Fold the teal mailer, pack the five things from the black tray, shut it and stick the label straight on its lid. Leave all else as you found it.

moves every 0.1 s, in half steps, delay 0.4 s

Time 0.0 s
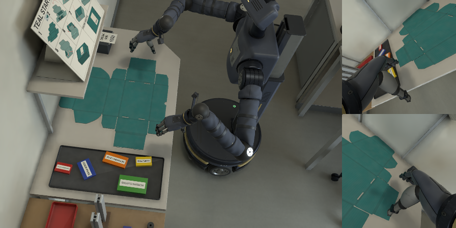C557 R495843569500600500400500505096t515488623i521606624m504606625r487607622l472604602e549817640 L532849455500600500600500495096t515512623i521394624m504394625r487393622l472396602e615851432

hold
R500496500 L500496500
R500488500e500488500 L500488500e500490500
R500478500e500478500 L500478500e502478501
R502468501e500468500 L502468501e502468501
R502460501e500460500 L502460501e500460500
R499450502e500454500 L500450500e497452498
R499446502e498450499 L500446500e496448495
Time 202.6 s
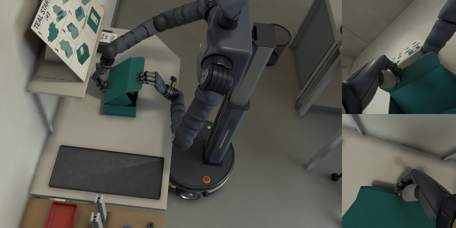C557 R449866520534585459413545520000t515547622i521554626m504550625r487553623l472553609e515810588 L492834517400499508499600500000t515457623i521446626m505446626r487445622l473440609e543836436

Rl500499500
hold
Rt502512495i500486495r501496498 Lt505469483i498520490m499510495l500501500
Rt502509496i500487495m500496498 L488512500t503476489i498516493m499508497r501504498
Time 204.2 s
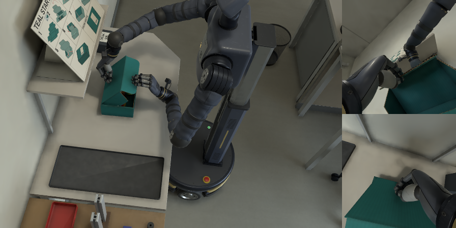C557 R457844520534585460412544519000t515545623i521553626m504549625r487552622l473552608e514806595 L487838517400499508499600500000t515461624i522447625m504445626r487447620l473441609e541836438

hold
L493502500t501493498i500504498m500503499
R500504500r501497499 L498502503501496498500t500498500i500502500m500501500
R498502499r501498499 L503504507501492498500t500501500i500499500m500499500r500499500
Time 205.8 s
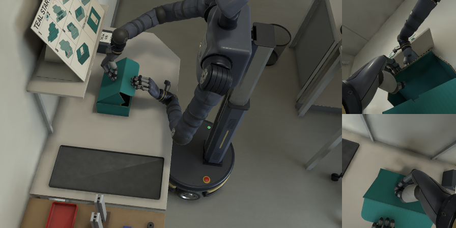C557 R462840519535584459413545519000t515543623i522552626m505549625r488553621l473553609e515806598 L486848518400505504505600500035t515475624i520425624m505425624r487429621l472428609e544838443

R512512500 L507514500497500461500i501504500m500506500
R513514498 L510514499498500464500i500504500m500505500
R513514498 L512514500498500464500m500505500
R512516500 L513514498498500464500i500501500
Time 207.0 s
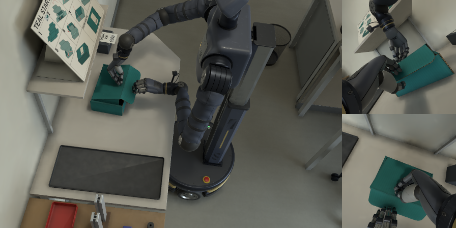C557 R469848519535584459413545519000t515543622i522552626m505549625r488553621l473553609e519810600 L492860518428569503569572497029t515475624i521430625m504433626r487430621l473428609e551838435

Lm500498500
hold
L498502499i499501500
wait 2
Li500501500
L498502499
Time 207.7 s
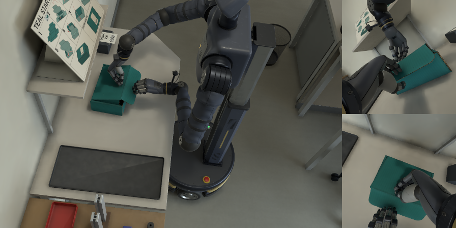C557 R470848519535584459413545519000t515543622i522552626m505549625r488553621l473553609e520811600 L492861518429570503570571497030t515475624i521430625m504431625r487430621l473428609e552838435

hold
R482500503500506500500 Lt500505500i500495500m500495500r500495500l500495500
R449496512500516500500 Li500494500
R422498514500518500500 L497500501501500498500i500493500
R410510514500512500500
R409522516500506500500e470476468 L498502499500504507500
R407526515 L497504498500508519500
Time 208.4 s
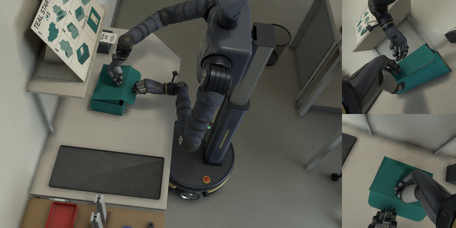C557 R467848519534584458414545522000t515543622i522552626m505549625r488553621l473553609e519811600 L492861518429570503570571497034t515478624i521429625m504428625r487427621l473426609e552838435

R410530514 L495506497503510527500
R416534513 L492506498504512528500i500501500
R434542510 L489502498503512527500i500502500
R461552507 L484494500503508527500m500499501
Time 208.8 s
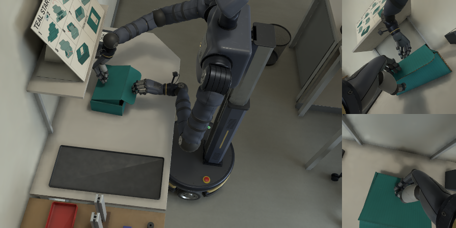C557 R447851523531584455416546529000t515543622i522552626m505549625r488553621l473553609e514807593 L492861518426567505567574496040t515480624i521424625m504426625r487425621l473423609e552838434

R491552504 L477486503504504525500
R517538499 L474480505504502521500
R528522496 L485474505502500515500
R525508496 L503466502501498510500
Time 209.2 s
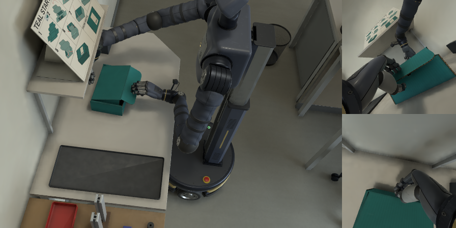C557 R431859525531584455416546529000t515543622i522552626m505549625r488553621l473553609e508801581 L489861517414550512549587492040t515480624i521425625m504426625r487425621l473423609e549836432

R522500494500498500500i500497499 L516460500501498505500m500501500
R522500494 L522456499501498505500e500498493
R524500495500498500500 L519454500501496503500
R526500495500496500500 L515452502
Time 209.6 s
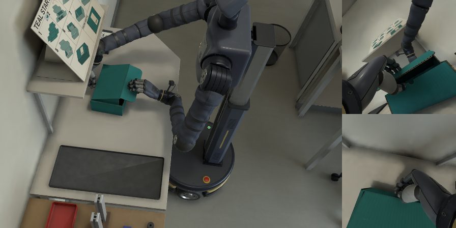C557 R434866525530584455416545529000t515543622i522552626m505549625r488553621l473553609e510805580 L485855518408537514536593494040t515481624i521426625m504425626r487425621l473423609e546836433

R526500495500496500500 L512452503500498500500
R522500494500496500500e505502515 L508454502499496502500
R519500495 L503460502
R514500497 L502470501
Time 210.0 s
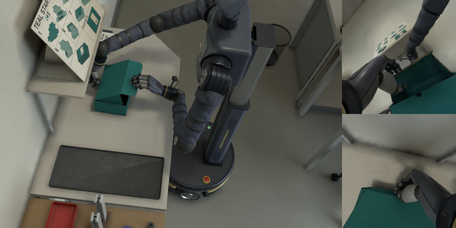C557 R439866524531584456415545528000t515543622i522552626m505549625r488553621l473553609e512808584 L489845518407534512534594495040t515481624i521426625m504426626r487425621l473423609e546836432

R510502499 L502482501
hold
R503500499500498500500
hold
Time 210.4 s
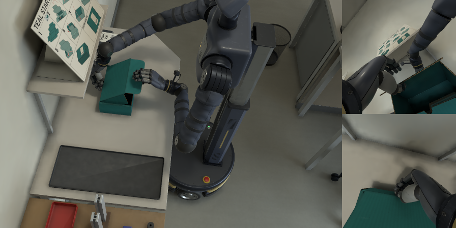C557 R444866523531585457415545526000t515543622i522552626m505549625r488553621l473553609e514809587 L491836519407534510534594496040t515481624i521426625m504426626r487425621l473423609e547836432

hold
R500500500
L503502502501498498500t500496500i500504500m500505499r500504500l500505500
L521512515501494491500t500495500r500505500
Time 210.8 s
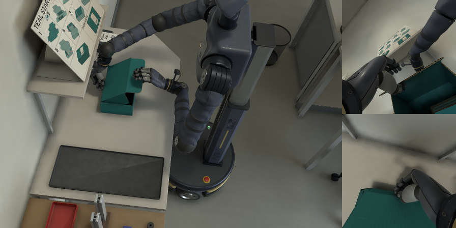C557 R444866523532584457414545525000t515543622i522552626m505549625r488553621l473553609e514809588 L491834519407534510534594496040t515481624i521426625m504426626r487425621l473423609e547836432

L538524527499492486500t500499500i500502500m500501500
L529530522499496483500t501493499i500503500m500502500
L511530509499500483500t500499500i500502500m500501500
L498526499498500485500t501493499i500503500e500500500
L494522499498500487500t500502500i501500500
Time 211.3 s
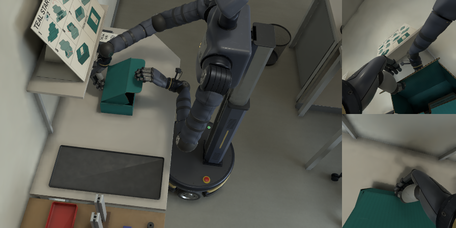C557 R444867522532584457414545525000t515543622i522552626m505549625r488553621l473553609e514809588 L494836521408538508538593497033t515477624i521429625m504430625r487429621l473428609e549837434

L490522501500500493500
L486524501500500496500
L483524501500500496500
L481524500499500495500i499500500
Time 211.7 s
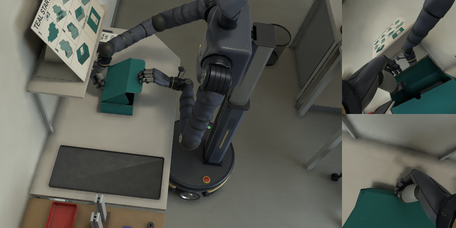C557 R444866522532584457414545525000t515543622i522552626m505549625r488553621l473553609e514809587 L496843523413549506548587496027t515473624i521431625m504431625r487430621l473428609e552839437

L478520501499500495500
L478518501500500496500m500500501
Rt501512496i498489496m500496498r500499499l500499500 L477518500501500494500t500496500i500501500m500500501r500505500l500505500
Rt503524487i497481491m500492495r500497499 L474520501500500493500t501491499i500503499
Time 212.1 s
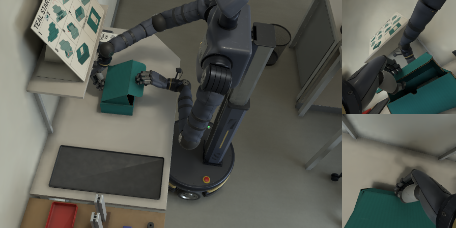C557 R445866523532584457414545525000t515543622i522552626m505549625r488553621l473553609e514809587 L493848523415552506552586496030t515476624i522431625m504430625r487430621l473428609e552839438

Rt504530482i497475488m501488494r501495498l500497499 L474520501498500492500m500501501
L472518500498500492500
Ri497475488 L475516499i500503500
Rt508524485
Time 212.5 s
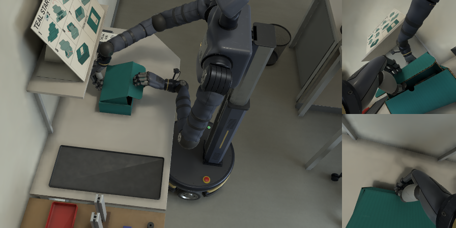C557 R443866523531585457414544525000t516548621i522554627m504550625r488555622l472555610e514809587 L491851523416554506554584496035t515481624i521431625m504430624r487432621l473431609e551839438

hold
hold
L497496489501498503500
Rt507522486 L514480480501498510500
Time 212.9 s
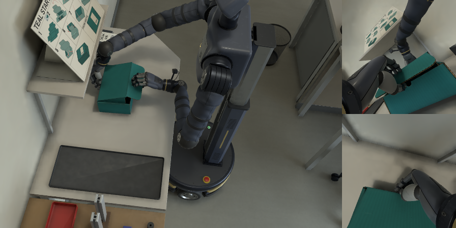C557 R442865523530585457413543524000t512554619i521549625m501552627r488554622l471556610e513809587 L489852523417555506555583495035t515480624i521431625m504431623r487434621l473433609e550839439

Rt507520488i498482490m504487493r500496498 L518472485501498517500
Rt505513492i499486494m503491495r500499499 L516466493501498522500i500503499m500501500e493498496
Rt503505497i500493498m503495497r500501501l500501500 L508456498501500526500t500497500i500502500m500502500r500497500l500495500
Rt502497500i502496499m503497498r500502501 L497448501502500529500t499505501i500497501m500500501r500495500
Rt502490502i504501500m502498498r500502501 L489446503502500529500r500496500
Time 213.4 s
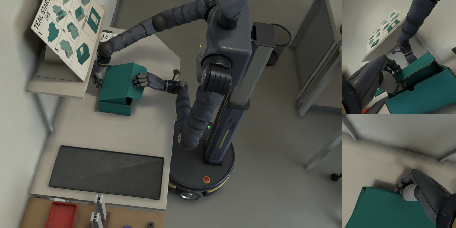C557 R444866523532585457414544524000t512554619i521548625m501550626r488551621l472552609e514809588 L491850522414551506551586496027t515474624i521432625m504431624r487435621l473433609e551838437

Rt499490502i501501500 L490464501501500517500
Rl500501500 L496488500501500505500
Ri501502501
Rt498493502i502503501r500501500
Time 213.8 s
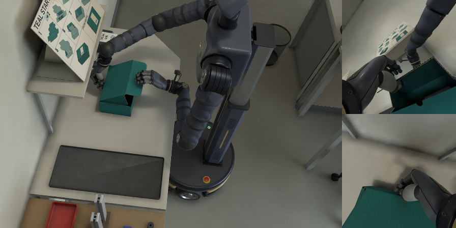C557 R445867523532584457414545525000t513553619i522549625m503551626r488552621l473552609e514810588 L492840521406534506534594497022t516470623i521434625m504432625r487432621l473429609e549838437

Rl500501501 L497490501500500504500
Rt497492501i502503501 L493480500501500510500
Ri501504501m501500500 L488472500501500517500
Ri501504501m501500500r500501500l500499500 L484468500502500524500
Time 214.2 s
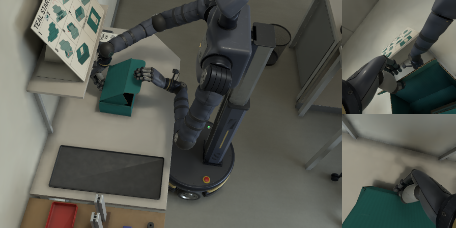C557 R444866522532584457414545525000t514549618i523547625m503550625r488553621l473553609e514809588 L491835521404526506526596498029t515475624i521431626m504431626r487430621l473428609e547837437

Ri501504501 L486476501502500520500
Rt496493502
Ri502505501
Rr500501500
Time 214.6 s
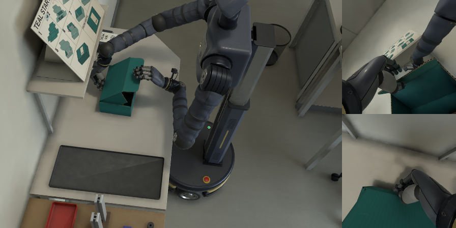C557 R444866522532584457414545525000t514548617i524548625m503549625r488554621l473554610e514809588 L489831521402519506519598499030t515476624i521431626m504431626r487430621l473428609e545837437

Li500502500m500502500r500501500l500502500
L500500500499504502500i500506500m500506500r500505500l500505500
L501502498500508504500
L501504498501506505500i500506500m500506500r500505500l500505500
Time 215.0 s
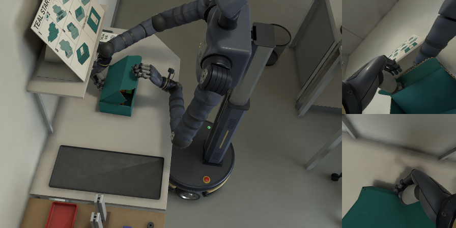C557 R444866522532584457414545525000t514547617i524548625m504549625r488555621l473553609e514809588 L487828521401511506511599500030t515476624i521431626m504431626r487430621l473428609e543836438

Rr500501500 L503504499500502507500i500506500m500506500r500505500l500505500
L502506501501500510500i500506500m500506500r500505500l500505500
L499506502501500510500i500506500m500506500r500505500l500505500
L497506501500500507500i500506499m500506499r500505500l500505500
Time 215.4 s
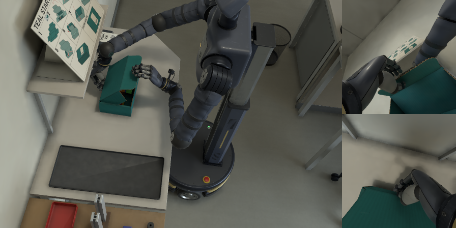C557 R444866523532584457414545525000t514547617i524548625m504549624r488555621l473553609e514809588 L487828521401509509509600499025t515476624i521436626m504436626r487434621l473432609e542836436

L496506500500500504500i500506499m500506499r500505500l500505500
L496506500501500503500t500497500i500502500m500501500r500508500l500507500
L496506500t500492499i500503499m500501500l500506500
L492508502t500494500i500503500m500502500
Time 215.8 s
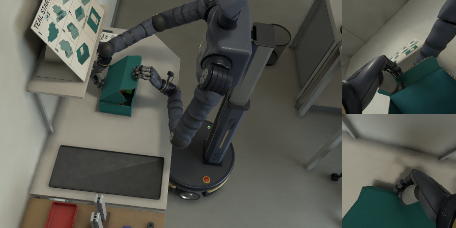C557 R444866523532584457414545525000t514547617i524548625m504549624r488556621l473553609e514809588 L487829521401502510502600500018t515475624i521442626m504443626r487440621l473438609e541836437

L487512502t500494500
Rt496493502 L486516501t500496500
L486518501t500495500
L487520502t500495500i501500500
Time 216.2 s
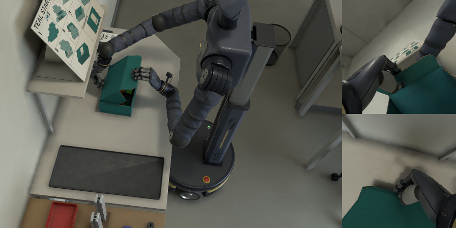C557 R444866522532584457414545525000t514547617i524548625m504549624r488556621l473553609e514809588 L487830521401500510500600500011t515473624i521447625m504447625r487448622l473445609e541836438

L487522502t500495500
Rt496487503i502508502m500502501 L490516501t500497499i500503499m500501499l500504500
Rt497486504i501507502r500496500 Lt501492497i499507497m500504498r501502499
Rt497486505i500506502 Lt502486495i498511496m501506497r501504499
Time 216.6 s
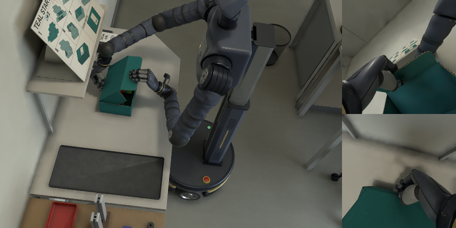C557 R444866522532584457414545525000t514547617i524547625m504548624r488556621l473553609e514809588 L484833521401500510500600500002t515466624i521449625m504449625r487449622l473447609e540836439

Rt498488506i499503501r500496500 L498502499t502485495l500501500
Rt499490505i499501500r500497500 Li499510496
Rt500492504i499499500 Lt501487495i499509496m500505498
Rt500494504i499499500 L498502499t501494498i500504498m500502499r500501499
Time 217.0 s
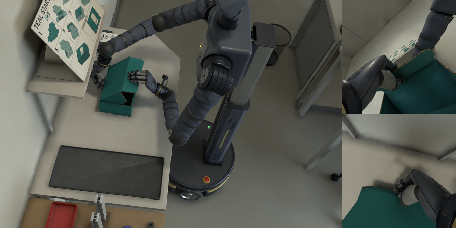C557 R444866523532585457414545525000t514545617i525550626m504549625r488556621l473553609e514809588 L482836522401500510500600500000t515463624i522449625m504448625r487448622l472449609e539836441

Ri499499500 L498500499t500501500i500499500m500499500r500499500
Rt500495503 L501500498t500502500i500498500m500498500r500498500l500498500
Rt500497502i499499500 L505498499t500503500i500497500m500497500r500497500
Rt500499502 L514492497t500504500i500496500m500496500r500496500l500496500
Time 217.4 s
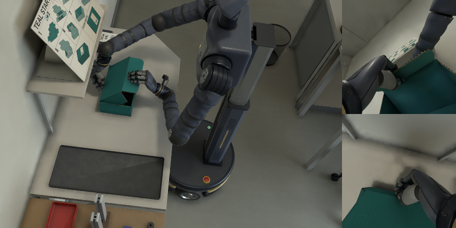C557 R444866523532585457414545525000t514541620i523552626m504550625r488551621l473553609e514809588 L482836522401500510500600500000t515463624i521450625m504449625r488449622l472450610e540836441

Rt500501502i499499500 L526486495499500497500t500507500i500486501m500490500r500489500l499486501
Rt501503501 L531482495500502496500t500504500i500490500r500491500l500486500
Rt501504500 L527480497500502496500t500501501r500493500l500490499
Rt502513495i499492497m500497498 L515482498500500496500r500497500
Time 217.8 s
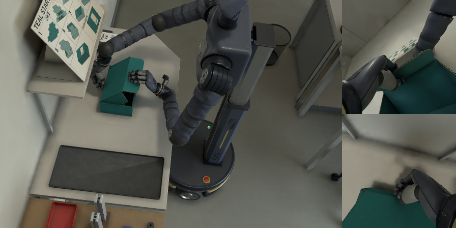C557 R444866523532584457414545525000t515539623i522551626m504550625r488551621l473553609e514809588 L483836522401500510500600500003t515465624i521447625m504447625r487447622l472449610e540836440

Rt502513495m500496498 L504484500500500496500
Rt501505498i499495498m500498499 L499488502499500497500
Rt501501500i499497499m500499500 Lt500498499
hold
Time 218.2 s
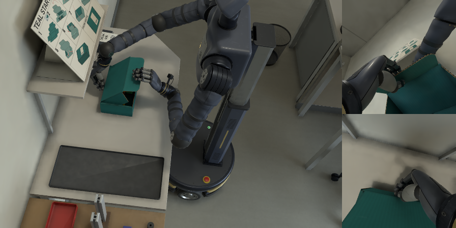C557 R445866522532584457414545525000t515541625i521552626m504550625r488551621l473553609e514809587 L489833521401503511503600500019t515471624i521437625m504438625r487438622l472435610e542836437

Rt501502499
Rt501502499
hold
Rt501503499 Li500501500m500501500r500502500l500501500
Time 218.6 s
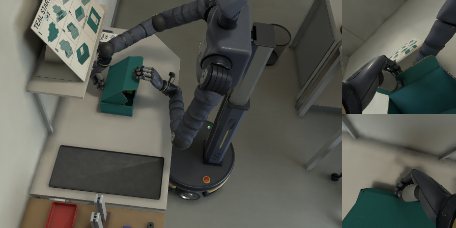C557 R444867522532584457414545525000t514542624i521551626m504550625r488551621l473553609e514809588 L489831521401506511505600499019t515471625i521436625m504437625r487436622l472434609e543836436

Lt500499500i500505500m500504500r500505500l500505500
Lr500505500
Li500505500m500504500r500506500l500505500
Lt500499500i500505500m500504500r500506500l500505500
Li500505500m500504500r500506500l500505500
Li500505500m500505500r500506500l500505500
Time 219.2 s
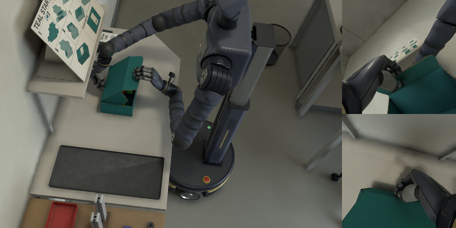C557 R444866523532584457414545525000t514541624i521551626m504549625r488551621l473553609e514809588 L489830521401505511505600499016t515470624i521439625m504439625r487439622l472437609e543836436

Li500505500m500505500l500505500
Ri500497499 Li500504500m500505500
Lt501491498i500503498m500500499r500502500l500504500
Lt502478493i499508496m500502498
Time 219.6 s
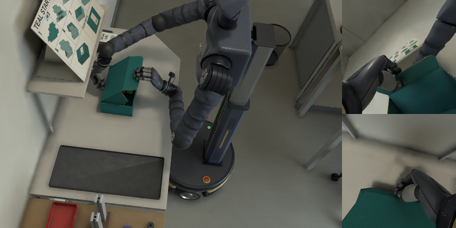C557 R444866523532584457414545525000t514541624i521551626m504549625r488551621l473553609e514809588 L489830521401505511505600499011t515470625i521445626m504444625r487446622l472443609e543836436

Lt504466485i499514492m500505496
Lt505464481i499517491m501507496r501506497l501502499
Lt505466482r501507496l502504499
Lt506466482i501519490m501507496r502508496
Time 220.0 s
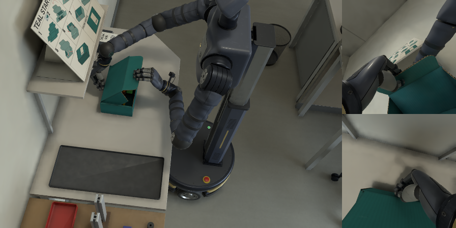C557 R444866523532584457414545525000t514541624i521551626m504549625r488551621l473553609e514809588 L489830521401505511505600499003t515467624i521451625m504448624r487450622l472448609e543836436

hold
Lt505466482
Li498518491m500507497r501506497l501504499
L502496501
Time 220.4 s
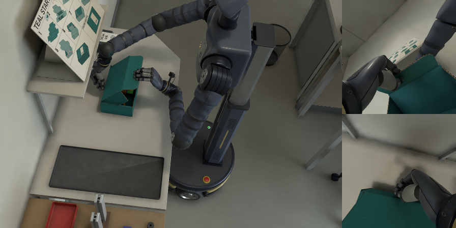C557 R444867522532584457414545525000t514541624i521551626m504549625r488551621l473553609e514809588 L489831521401505511505600499000t515463623i519451624m505450623r487450622l471448610e543836436

hold
hold
R510500499 L500502500501500503500
R517500499 L500506500502500504500l502504498
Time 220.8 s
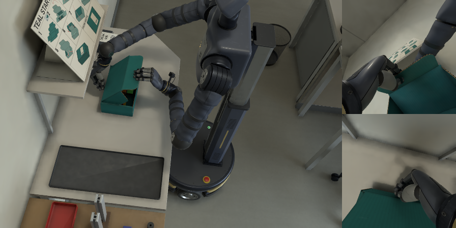C557 R444867522532584457414545525000t514541624i521551626m504549625r488551621l473553609e514809588 L489831521401506511505600499000t515463623i521451624m505450623r488451622l472449610e543836436

L496508502503500507500
Rt500502499 L490508501504500509500
Rt500501499i500497499 L486510501504500509500
L483512501502500508500
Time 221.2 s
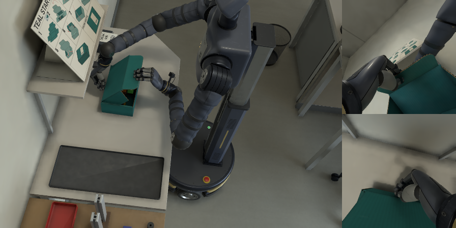C557 R446867522532584457414545525000t514541624i521551626m504549625r488551621l473553609e514810588 L489831521401504511504600498000t516463623i521452624m505451623r488451622l472449610e543836436

L480516502501500510500
L478518501502500513500
L476522502502500513500
L476526502503500511500
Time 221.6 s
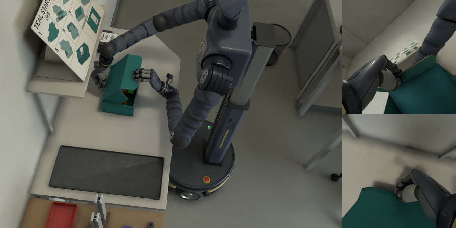C557 R446866522532585457414545525000t515542623i522551626m504550625r488551621l473553609e515810589 L487832521401498511498600500000t515463623i521452624m505451623r488451622l472451609e541836438

R503500499t500506498i499494498m501498499 L483520501501500505500i498518490r501505498l500499501
Rt502519491i498486494m501494497
Rt504531481i497478489m501490494
Rt505531481i497477489r501496498
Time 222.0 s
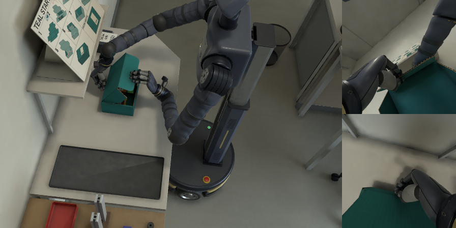C557 R446866522532585457414545525000t515544623i522552626m504550625r488551621l473553609e515810589 L484835522401487511487599501000t515463623i521451624m505450623r488451621l473453608e539836442

Ri497479489
Ri497475488m502489495l500496500
Rt507529483r500496498
Lt503474489i499515493m499506497r500504498
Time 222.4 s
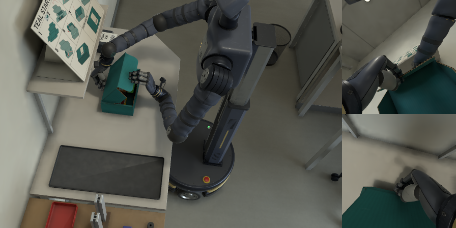C557 R447866522532585457414545525000t514548621i522551626m504549625r488552622l473553609e515810589 L483836522402484511484599502000t515463623i521451624m505450623r488451622l473452609e538836444

Ri497477488m503490494l501497499 L497510501498498492500t501491497i500505498m500502499r500501499
Rr501496498l501497499 L501512503498498487500t500501500i500499500m500499500r500499500l500499500
Rt505512495i499491495m502497497r500499500l500500499 L498516503499500486500t501502500i501498500m501498500r500498500l500498500
Rt504514493m501496497r500499500l500502499 L493520503498500485500t500503500i500497500m501497500r500497500l500496500
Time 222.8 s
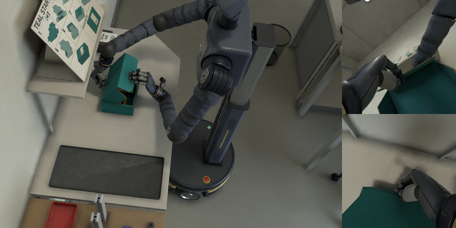C557 R446866522532585457414545525000t512549621i521548625m502548625r488550621l472551610e515810589 L483836522402484511484599502000t515463623i521451624m505450623r488451622l473452609e538836444

Rt503511495i499492497m500496498 L492520502498500485500t500503500i500497500m501497500r500496500l500495500
Rt502510494 L495520501498500485500t500511500i500485500m500487500r500483499l499481501
Rt501502498i498495498m500498499r500499500l500501500 L493520500499500483500t500513500i500482499m499484500r501484499l499484501
Rt500493501i498500500m500501500r500501500 L493520500497500482500t500509500i500483498m498485500r501490499
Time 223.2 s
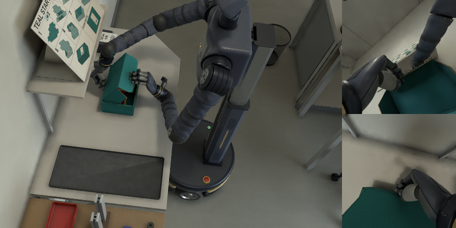C557 R447866522532585457414545525000t514549621i523549625m504549625r488550621l472550609e515810589 L483838522401491511491600501004t515466624i521447625m505447624r487448622l473450609e539837444

Rt500495501i499501500r500499500 L496518500497500477500t500501500i500489498m498490500r500496500l500493499e504498489
Rt501502499i499497499m501499500 L501516498497500473500i500494500m498496501
Rt503517492i498487494m501495497r500498499 L504516498496500472500i500502502m498499501
Rt505529484i497480490m501491495r501495498l500499500 L507514497496500472500t500498501i500506502m499502501
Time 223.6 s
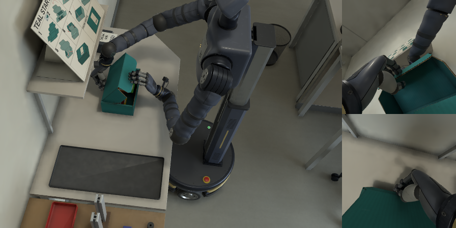C557 R447866523532585457414545525000t514547621i523549625m503549625r488551622l473552609e515810589 L483842522401502511502600500032t515477624i521431625m505431624r488432621l472434610e541837443

Rt505529483i496481490m501490494 Li500507501m500505500
Ri496485492r501495498 L499508497500500493500i500506500m500507500
Rt507524485i499483491m503490495 L497506498i500506500m501507500
Ri499483490 Li500505499m501507499
